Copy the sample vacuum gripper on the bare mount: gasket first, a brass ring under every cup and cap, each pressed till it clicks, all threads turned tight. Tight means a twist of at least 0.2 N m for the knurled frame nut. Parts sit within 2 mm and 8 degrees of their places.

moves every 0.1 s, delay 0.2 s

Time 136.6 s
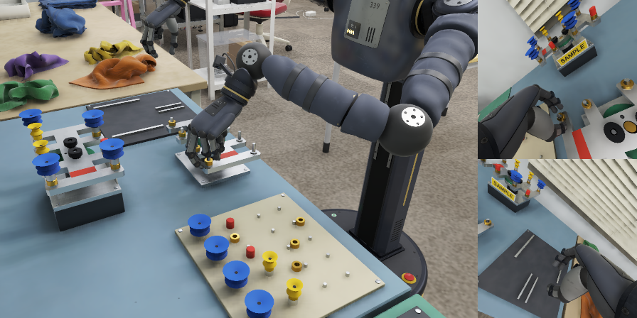C531 R447590545501600500413500450037t515521624i524572625m506573625r490540566l479539559e502540631 L486614439500600500581500558026t515474624i524433626m506433626r490458560l478460555e577586418

Lr500500502
Lr500500502l500500501
L502494499
L504485496
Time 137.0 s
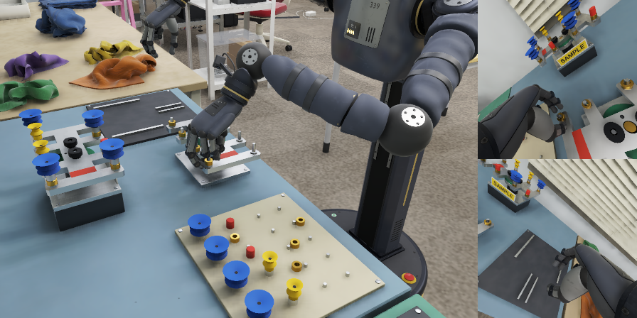C531 R447590545501600500413500450037t515521624i524572625m506573625r490540566l479539559e502540631 L486614439500600500582500558026t515474624i524433626m506433626r490460565l479461559e576586418

L510483485500497500500
L521490471500492500500e520493484
L530498460500485500500
L533504455500479500500
